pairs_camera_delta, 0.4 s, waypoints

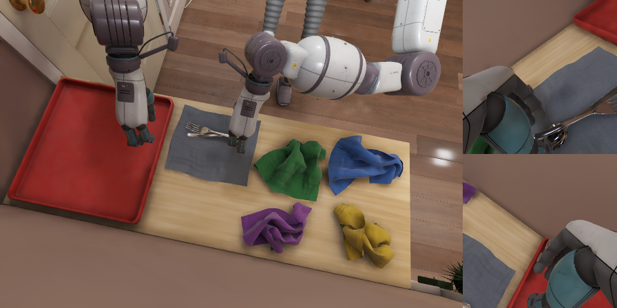R -213 -72 660, -3 29 96, -11 95 -29, 34, tips 21 31 153, 30 85 155, 6 85 154. L 23 -60 761, -3 28 96, 22 -93 28, 34, tips 21 -31 153, 30 -85 154, 6 -85 154. Base. Camera 765, 3 -29 -96

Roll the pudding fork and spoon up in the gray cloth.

R: position x=+65 y=-68 z=+102 rotation rx=+0.7 ry=-1.2 rz=-3.7 grip=+1 thumb thumb_x=+0 thumb_y=+0 thumb_z=+0 index index_x=+0 index_y=+0 index_z=+0 middle middle_x=+0 middle_y=+0 middle_z=+0 | L: position x=+39 y=-36 z=+11 rotation rx=-0.1 ry=+2.6 rz=+6.5 thumb thumb_x=+0 thumb_y=+0 thumb_z=+0 index index_x=+0 index_y=+0 index_z=+0 middle middle_x=+0 middle_y=+0 middle_z=+0 | base forward=+0 left=+0 turn_left=+0.0
